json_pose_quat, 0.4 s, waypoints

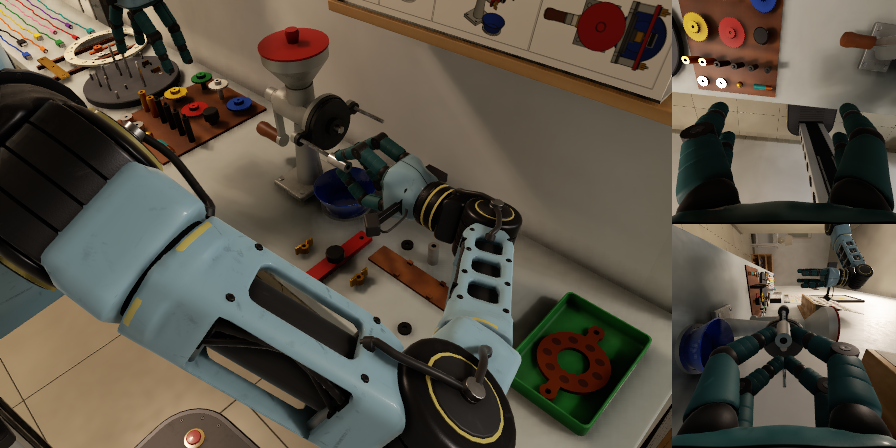R 447 -143 150, 12 99 1, 0 -1 100, 11, tips 19 -14 130, 19 13 131, -19 6 130, -19 -6 130. L 417 252 223, 0 0 -100, 0 -100 0, 112, tips 19 66 131, 19 -66 131, -19 -66 131, -19 66 131. Base. Camera -2 -539 595, 52 51 -69, 64 -76 -8
{"right": {"position": [0.447, -0.143, 0.150], "rotation": [0.043, 0.041, 0.704, 0.708], "gripper": 0.011, "thumb": [0.019, -0.014, 0.130], "index": [0.019, 0.013, 0.131], "middle": [-0.019, 0.006, 0.130], "ring": [-0.019, -0.006, 0.130]}, "left": {"position": [0.417, 0.252, 0.223], "rotation": [0.000, 1.000, 0.000, -0.001], "gripper": 0.112, "thumb": [0.019, 0.066, 0.131], "index": [0.019, -0.066, 0.131], "middle": [-0.019, -0.066, 0.131], "ring": [-0.019, 0.066, 0.131]}, "base": [0.000, 0.000, 0.000]}

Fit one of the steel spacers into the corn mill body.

{"right": {"position": [0.449, -0.135, 0.150], "gripper": 0.000, "thumb": [0.019, -0.008, 0.128], "index": [0.019, 0.003, 0.127], "middle": [-0.019, -0.004, 0.126], "ring": [-0.019, 0.003, 0.125]}}
